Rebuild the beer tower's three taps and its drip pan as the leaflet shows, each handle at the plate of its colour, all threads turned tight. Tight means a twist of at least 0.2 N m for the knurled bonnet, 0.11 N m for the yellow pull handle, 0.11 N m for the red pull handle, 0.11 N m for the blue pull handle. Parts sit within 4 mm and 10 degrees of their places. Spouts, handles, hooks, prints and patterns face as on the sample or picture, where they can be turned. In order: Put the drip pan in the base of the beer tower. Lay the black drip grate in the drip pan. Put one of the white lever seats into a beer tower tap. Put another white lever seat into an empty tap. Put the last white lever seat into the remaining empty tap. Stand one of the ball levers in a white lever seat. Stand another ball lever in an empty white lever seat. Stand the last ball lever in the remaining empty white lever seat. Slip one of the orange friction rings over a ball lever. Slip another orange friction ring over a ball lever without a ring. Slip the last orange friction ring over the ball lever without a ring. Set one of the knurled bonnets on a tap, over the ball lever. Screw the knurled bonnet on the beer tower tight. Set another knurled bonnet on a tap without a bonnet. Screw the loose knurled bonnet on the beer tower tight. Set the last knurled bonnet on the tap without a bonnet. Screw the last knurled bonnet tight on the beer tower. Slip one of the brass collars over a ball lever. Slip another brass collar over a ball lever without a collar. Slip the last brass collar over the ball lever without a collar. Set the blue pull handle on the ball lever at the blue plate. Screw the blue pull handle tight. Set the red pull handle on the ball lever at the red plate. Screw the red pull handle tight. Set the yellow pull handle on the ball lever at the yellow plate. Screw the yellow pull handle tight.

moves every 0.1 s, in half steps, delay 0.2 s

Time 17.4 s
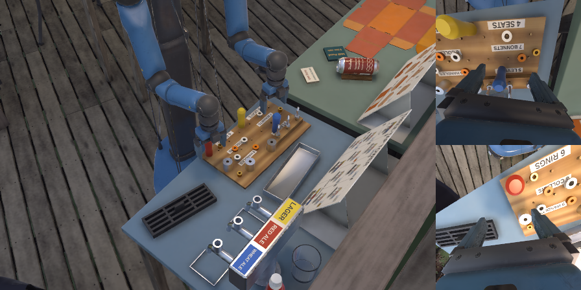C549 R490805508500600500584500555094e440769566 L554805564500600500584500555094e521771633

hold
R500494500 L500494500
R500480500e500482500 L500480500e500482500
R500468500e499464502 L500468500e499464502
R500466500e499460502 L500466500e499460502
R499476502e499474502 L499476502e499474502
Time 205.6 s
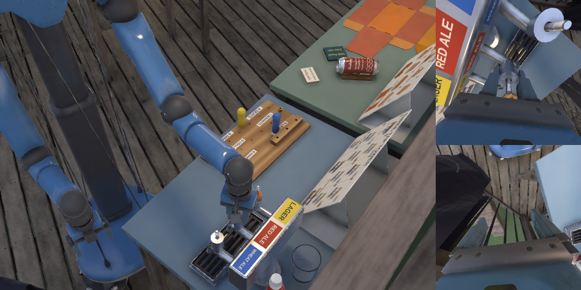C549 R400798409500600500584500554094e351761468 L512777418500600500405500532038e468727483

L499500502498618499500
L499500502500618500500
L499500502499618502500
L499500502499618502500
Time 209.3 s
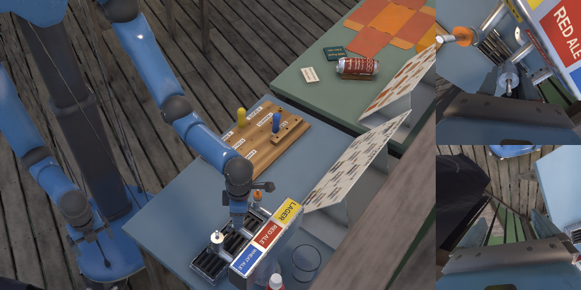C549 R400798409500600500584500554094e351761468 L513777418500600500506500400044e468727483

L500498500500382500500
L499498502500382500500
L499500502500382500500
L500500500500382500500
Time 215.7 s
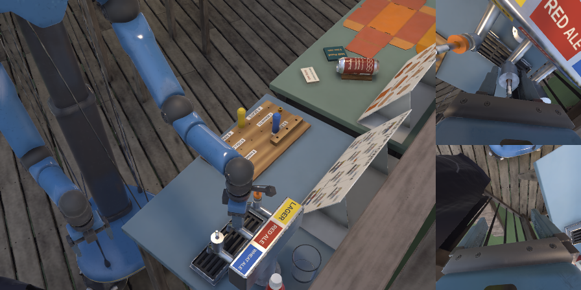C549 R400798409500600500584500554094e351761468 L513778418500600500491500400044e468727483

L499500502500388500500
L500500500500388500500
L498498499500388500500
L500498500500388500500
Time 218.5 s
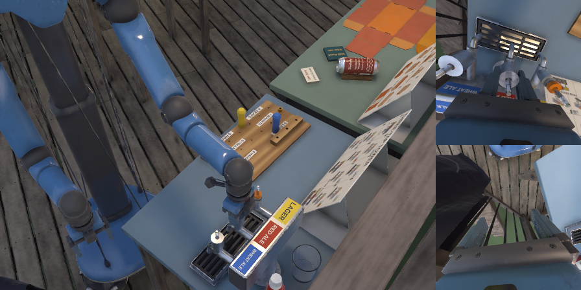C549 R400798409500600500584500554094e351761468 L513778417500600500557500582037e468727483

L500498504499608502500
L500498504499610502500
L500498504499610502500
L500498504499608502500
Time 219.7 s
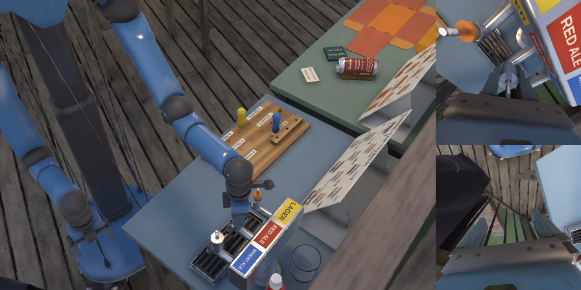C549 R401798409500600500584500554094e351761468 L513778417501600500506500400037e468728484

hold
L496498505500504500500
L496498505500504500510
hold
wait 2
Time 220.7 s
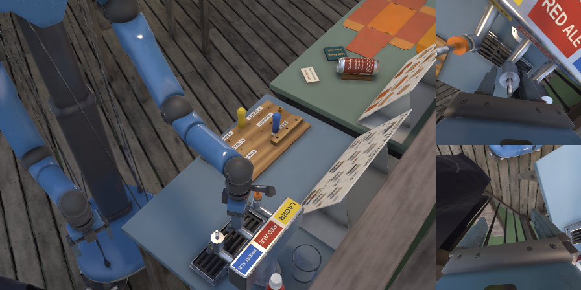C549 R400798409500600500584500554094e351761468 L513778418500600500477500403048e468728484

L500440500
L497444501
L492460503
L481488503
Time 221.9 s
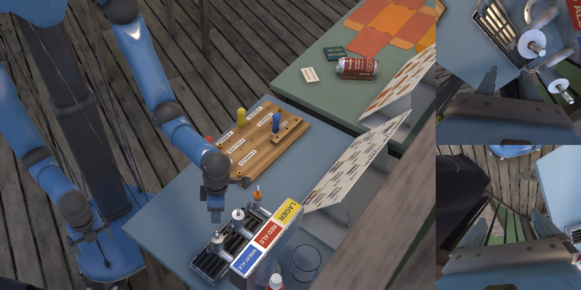C549 R400798409500600500584500554094e351761468 L494781424496600497502497400048e457742492

L496540597481438513500
L508534600483436519500
L514530601487436520500
L519528600491436520500
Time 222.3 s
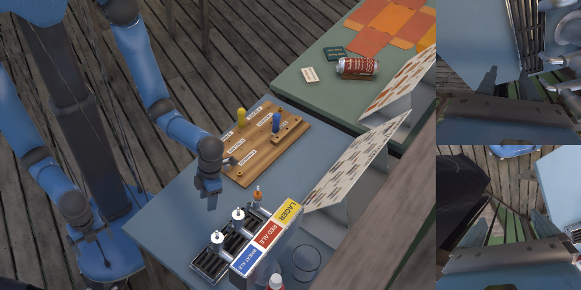C549 R400798409500600500584500554094e351761468 L489792443491598481546487412048e448757515

L521530599494440519500
L526530599496446518500
L527532602500450515500
L529534601500456511500
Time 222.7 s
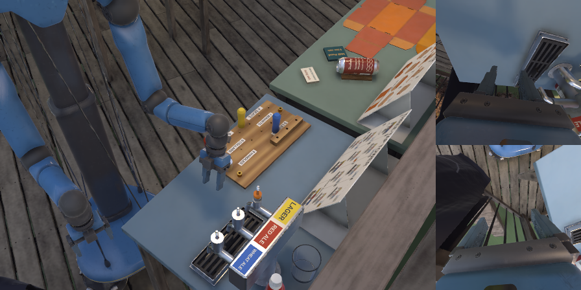C549 R400798409500600500584500554094e351761468 L493798465489594468583491445048e440763533

L533538598499460508500
L532540595498464505500
L532540591497470503500
L525534571497482501500
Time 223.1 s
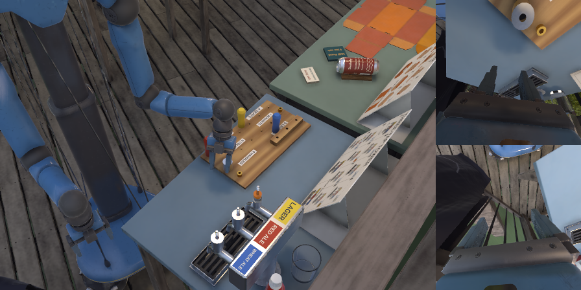C549 R400798409500600500584500554094e351761468 L499806487492592462597499477048e432764542

L517526549500492500500
L510516526
L504504506501500498500
hold
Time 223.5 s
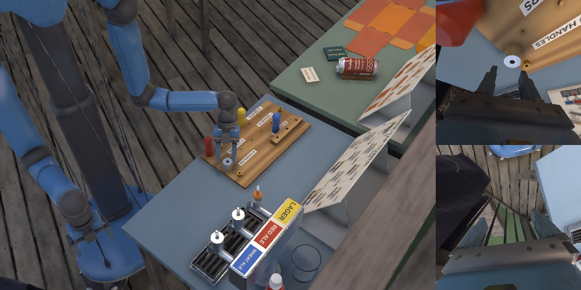C549 R400798409500600500584500554094e351761468 L505813503496591459600501493048e429764544

hold
L499500502
hold
L500516500
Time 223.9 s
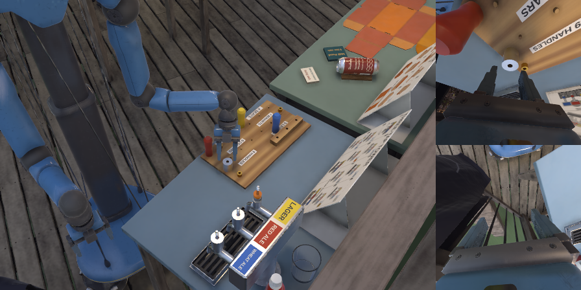C549 R400798409500600500584500554094e351761468 L505814504497591459600500493048e428764544

L503544499
L503554499
L503540499
L500520500
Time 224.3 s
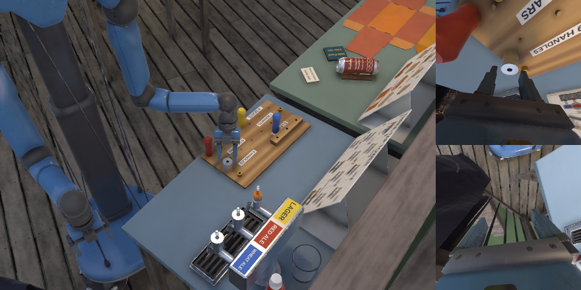C549 R400798409500600500584500554094e351761468 L505818504497591459600500493048e429764544

L500506500
hold
hold
L500500500500500500460
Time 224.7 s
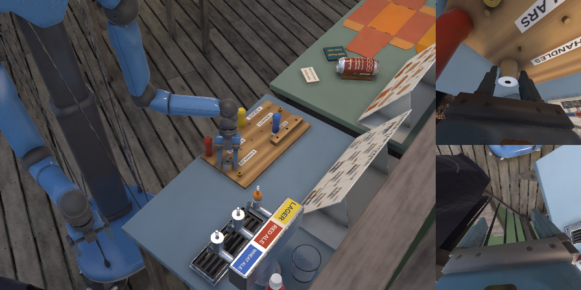C549 R400798409500600500584500554094e351761468 L505824504497591459600500493048e429764544

L500500500500500500460
L500500500500500500460
hold
L499498502500500500462
hold
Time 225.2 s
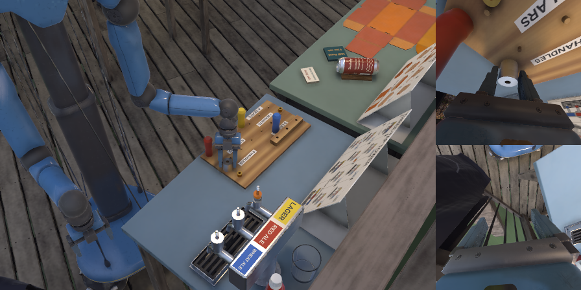C549 R400798409500600500584500554094e351761468 L505824504497591459600500493038e429764544

L500488500
L501468498
L502444490500498500500
L508422473500496500500
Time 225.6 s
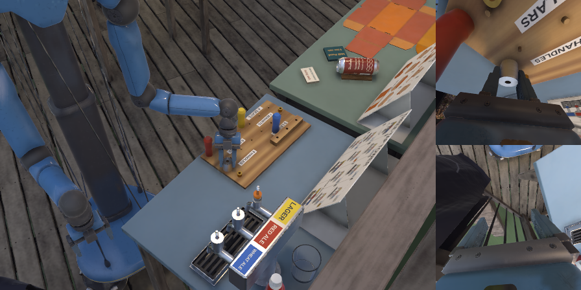C549 R400798409500600500584500554094e351761468 L505824504497591459600500493037e429764544

L514412454500492500500
L521414439500488500500
L522420431499484502500
L526422428499482502500
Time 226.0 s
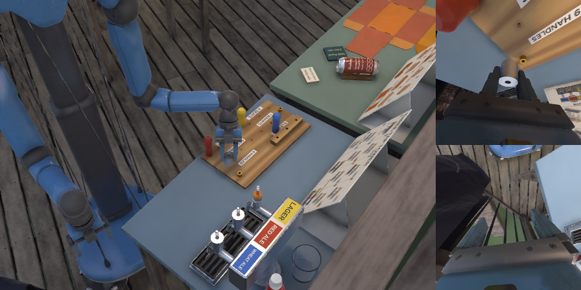C549 R400798409500600500584500554094e351761468 L507808498499591460600500497037e431764543

L526422426500478500500
L526420428500474500500
L526420428500472500500
L526422428498472499500
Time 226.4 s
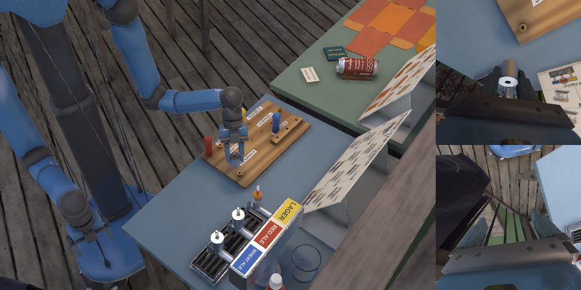C549 R400798409500600500584500554094e351761468 L513790483504592460599500511037e441763537

L528424427498470499500
L529426425500470500500
L528428423500474500500
L527430420498476499500
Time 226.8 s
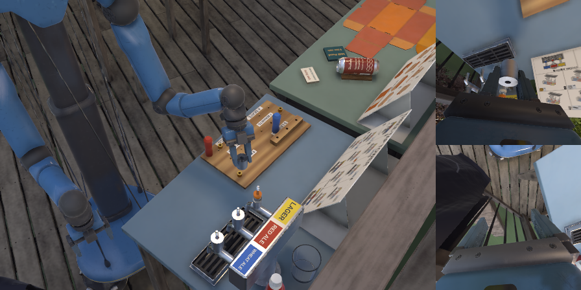C549 R400798409500600500584500554094e351761468 L518775469512591461596500529037e453759527

L526436417498478499500
L525442415500482500500
L523454425500488500500
L517466442498494499500
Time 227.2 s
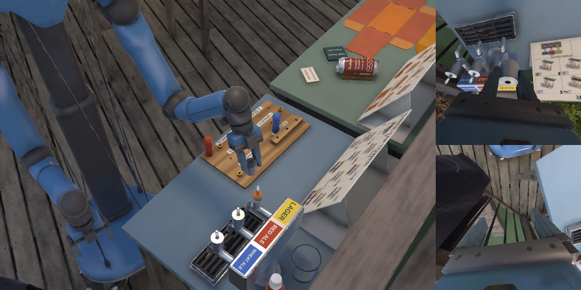C549 R400798409500600500584500554094e351761468 L525758449520591465587500550037e463751512

L509480465
L504492486
L500498500
hold
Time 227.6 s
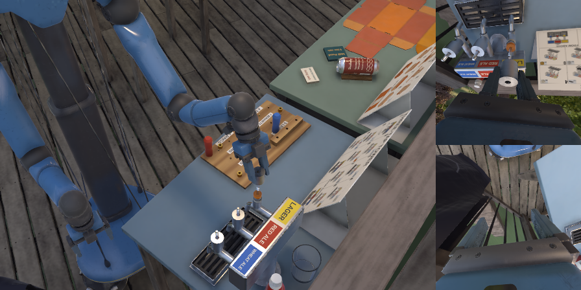C549 R400798409500600500584500554094e351761468 L529751435522591466584500555037e469742502

hold
L499528502
L499556502
L499568502
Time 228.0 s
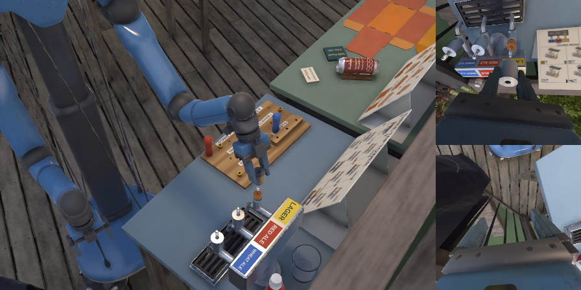C549 R400798409500600500584500554094e351761468 L529751435522591466584500555037e469742502

L499562502
L499542502
L499524502
L500514500
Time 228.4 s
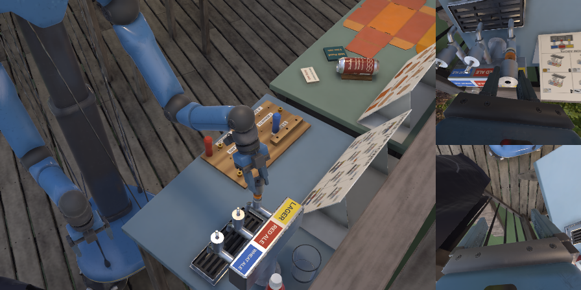C549 R400798409500600500584500554094e351761468 L529764435522591466584500555037e465747506

L500514500
L499520502
L499524502
L499526502
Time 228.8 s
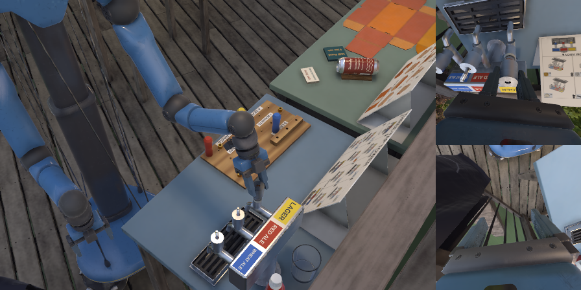C549 R400798409500600500584500554094e351761468 L529769435522591466584500555037e464748507

L498524499
L498518499
L500514500
L500508500
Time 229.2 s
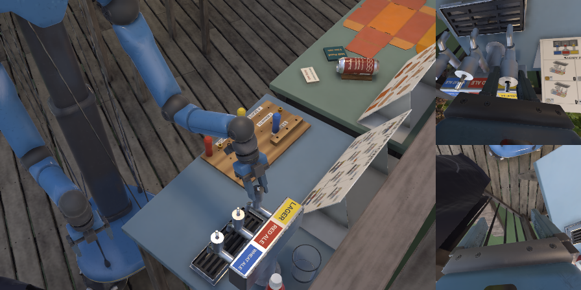C549 R400798409500600500584500554094e351761468 L529774436522591465584500555037e463749509

hold
hold
L500504500
L500500500
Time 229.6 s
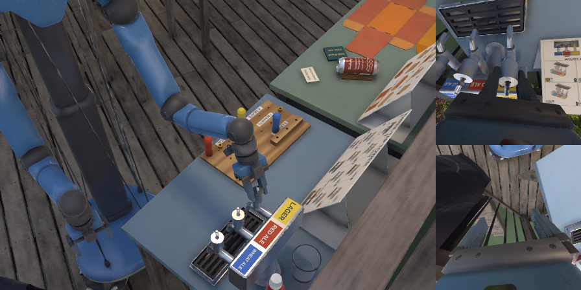C549 R400797409500600500584500554094e351761468 L529775436523591465584500555037e462750509

L500498500
L500496500
L499484502
L499470502
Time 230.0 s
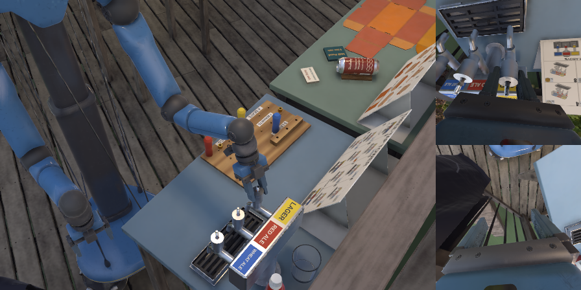C549 R400798409500600500584500554094e351761468 L529775435522591466584500555037e462749509

L500460500
L500456500
L500456500
L500456500
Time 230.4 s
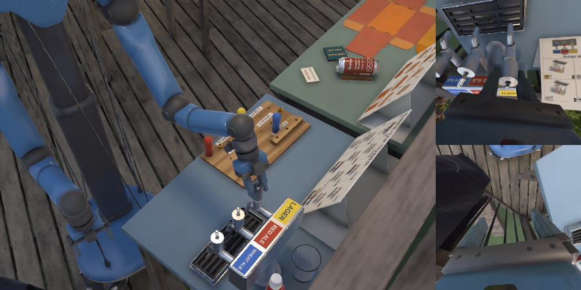C549 R400798409500600500584500554094e351761468 L529770436522591465584500555037e464748508

L500454500
L499454502
L499454502
L499460502
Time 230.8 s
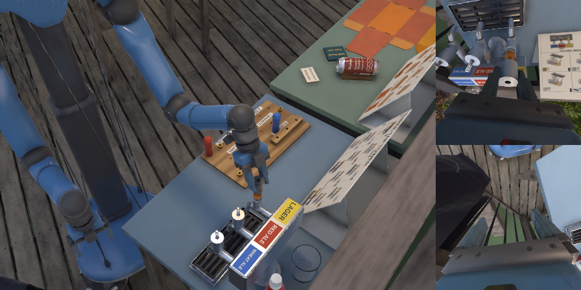C549 R400798409500600500584500554094e351761468 L529760436522591466584500555037e466746505

L500476500
L500490500
hold
hold
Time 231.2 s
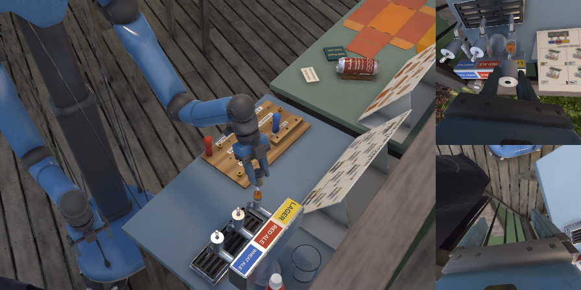C549 R400798409500600500584500554094e351761468 L529752436522591466584500555037e468743503

hold
hold
L498500499
hold
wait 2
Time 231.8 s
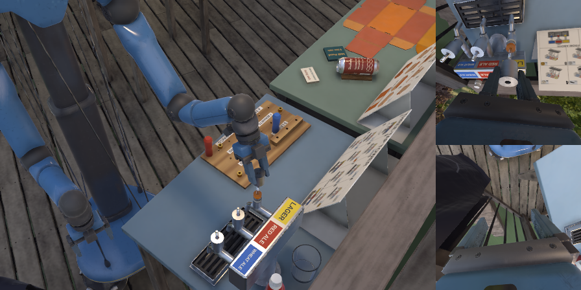C549 R400798409500600500584500554094e351761468 L529753436522591466584500555037e468743503

L500524500
L500550500
L500560500
L500554500
L498538499
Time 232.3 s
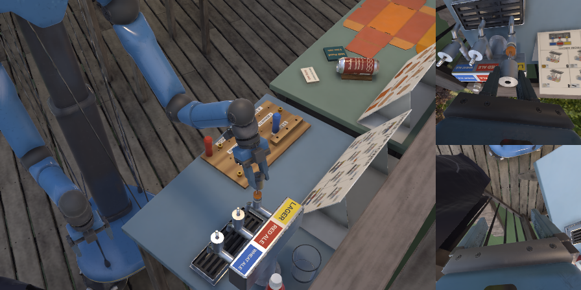C549 R400798409500600500584500554094e351761468 L529758435522591466584500555037e467745504

L497524501
L499514502
L499514502
L499520502
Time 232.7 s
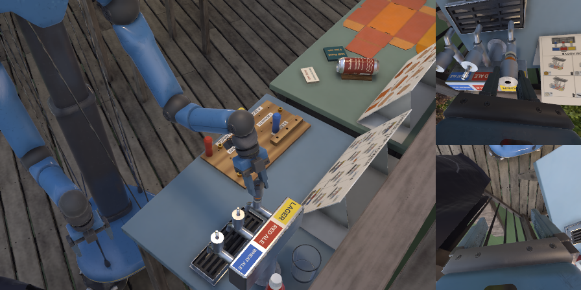C549 R400798409500600500584500554094e351761468 L529767435522591466584500555037e464748507

L500524500
L500526500
L500524500
L499518502
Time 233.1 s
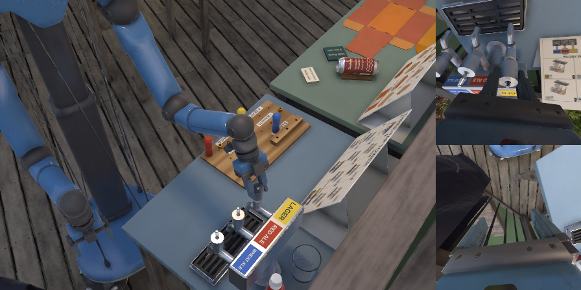C549 R400798409500600500584500554094e351761468 L529772435522591466584500555037e463749508

L499510502
L499504502502498501500
hold
hold
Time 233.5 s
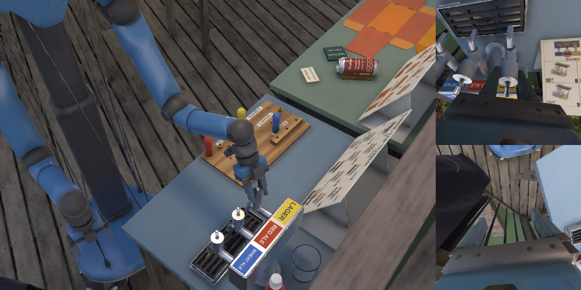C549 R400798409500600500584500554094e351761468 L529776435522591465584500555038e462750509

hold
L499504502502500501510
L499504502502500501506
hold
hold
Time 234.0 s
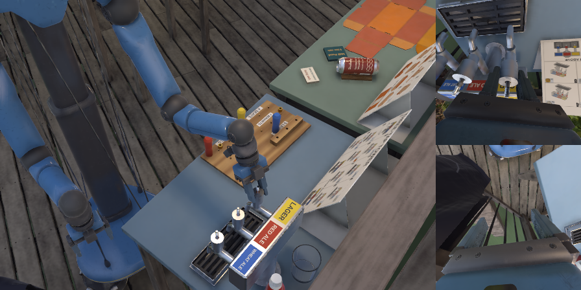C549 R400798409500600500584500554094e351761468 L529776435523591465583500555037e462749509

L499500502507500503500
L497500501518500513500
L497500501527500519500
L499500502530500520500
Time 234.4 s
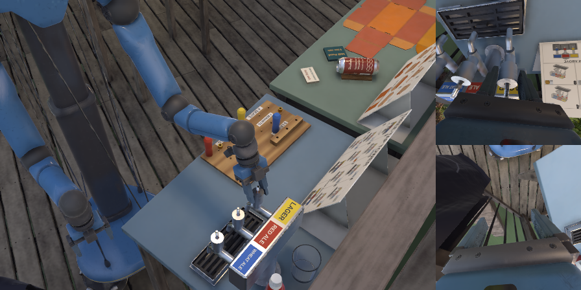C549 R400798409500600500584500554094e351761468 L529777436521592468583500555043e463749508

L499500502532500521500
L498498504530500520500
L497498503523474517500
L498498504511428509500
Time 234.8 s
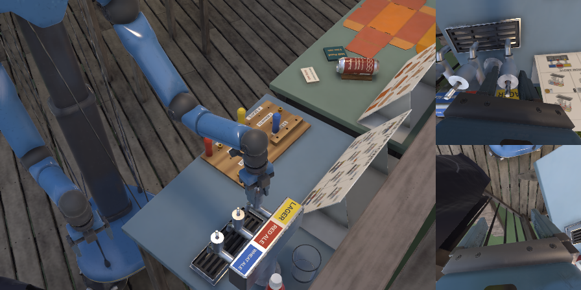C549 R400798409500600500584500554094e351761468 L528777436507599489583500555043e471739498

L499498502502396501500
L499498502501384498500
L500498500500382500500
L500498500500384500500
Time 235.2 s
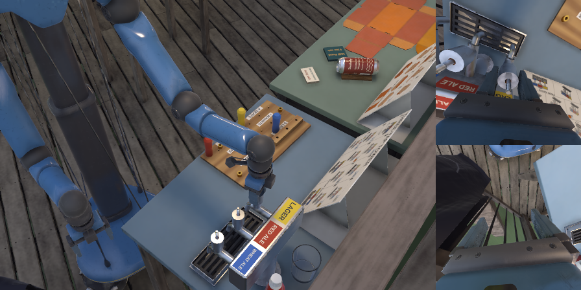C549 R400798409500600500584500554094e351761468 L528777436500600500540500592043e474733494

L500500500500384500500
L500500500500384500500
L500500500500384500500
L499500502501382498500
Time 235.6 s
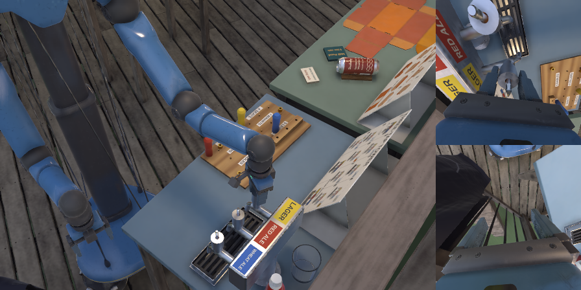C549 R400798409500600500584500554094e351761468 L528777436500600500454500589043e474732493

L499498502501382498500
L498498499500384500500
L500500500500384500500
L500500500501384498500
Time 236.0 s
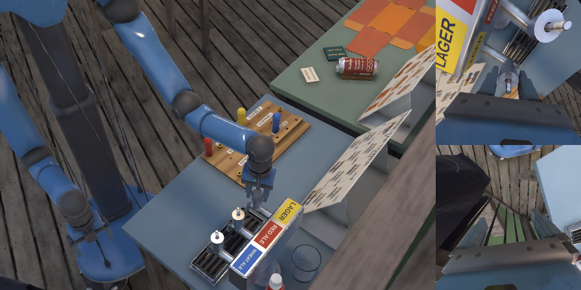C549 R400798409500600500584500554094e351761468 L528777436500600500405500531043e474732493

L500500500501410498460
L500500500500456500460
L499500502500488500460
hold
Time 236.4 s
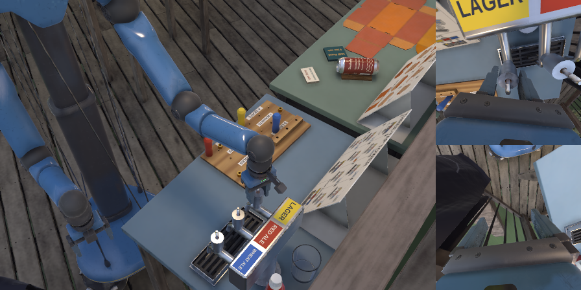C549 R400798409500600500584500554094e351761468 L528777436500600500412500453043e474732493

hold
L500498500500502500490
L500498500500528500490
L500498500500576500490
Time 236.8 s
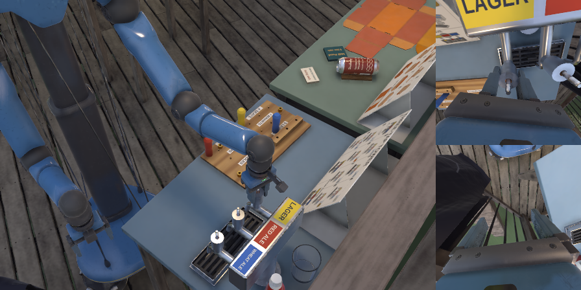C549 R400798409500600500584500554094e351761468 L528777436500600500415500448037e474733493

L500498500500608500500
L500498500499616502500
L500498500499618502500
L500498500499620502500
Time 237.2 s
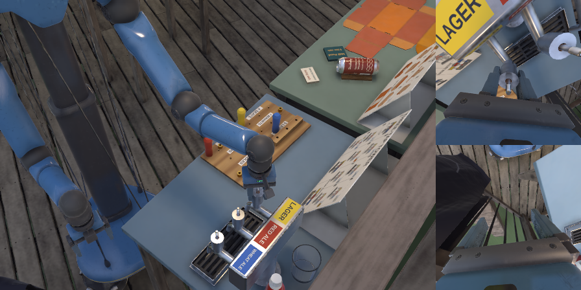C549 R400798409500600500584500554094e351761468 L528777436500600500400500494037e474733493

L498498499499618502500
L497498501499618502500
L497498501499620502500
L497498501499618502500
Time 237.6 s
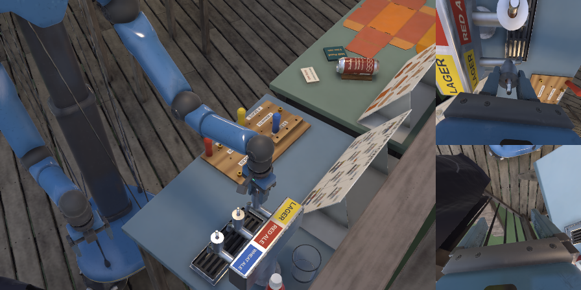C549 R400798409500600500584500554094e351761468 L528777436501600500433500574037e474733494

L497498501501618503500
L497498501501618503500
L497498501501620503500
L497498501502620501500
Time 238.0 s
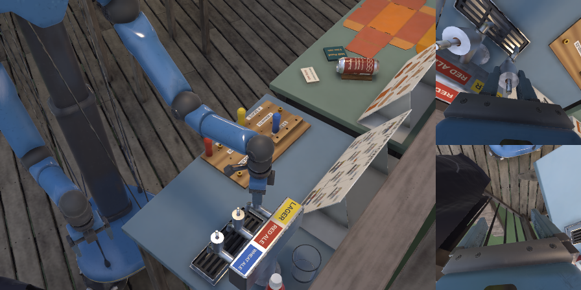C549 R400798409500600500584500554094e351761468 L528777436501600500528500596037e474733494

L498498504502618501500
L498498504502618501500
L498498504502618501500
L499498502502618501500
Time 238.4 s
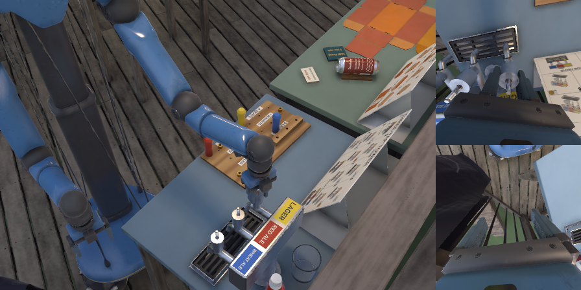C549 R400798409500600500584500554094e351761468 L528777436500600499593500538037e474733494

L499498502502618501500
L499498502500618500500
L499498502500620500500
L499498502500620500500
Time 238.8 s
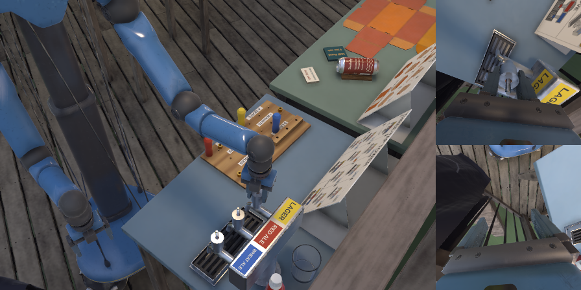C549 R400798409500600500584500554094e351761468 L528777436500600499592500462037e474733494

L501498503500618500500
L501498503500618500500
L501498503500618500500
L501498503500618500500
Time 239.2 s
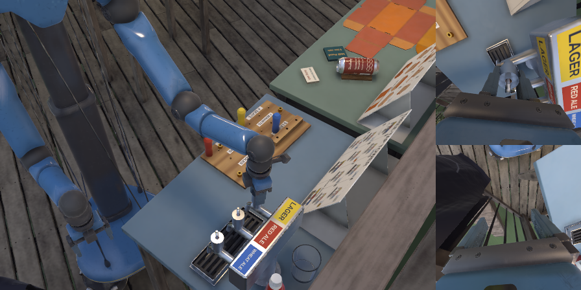C549 R400798409500600500584500554094e351761468 L528777436500600500516500401037e474733494

L500498500500592500500
L500498500500544500500
hold
hold
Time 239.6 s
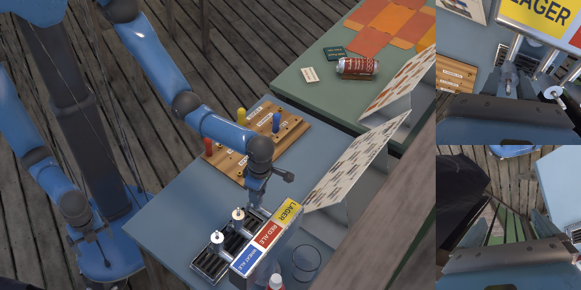C549 R400798409500600500584500554094e351761468 L528778436500600500445500416037e474733494

L502498501500500500510
L502498501500500500506
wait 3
L500498500
hold
hold
